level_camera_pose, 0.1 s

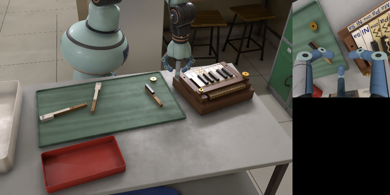R 133 716 1043, 0 100 0, 82 0 -57, 40, tips 0 -28 133, 24 14 133, -25 14 133. Base. Camera 818, 1 63 78, 100 -1 0
R533679511500600500582500443040t500500500i500500500m500500500 B500500500

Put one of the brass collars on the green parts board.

R541677504500600500571500430041t500499500
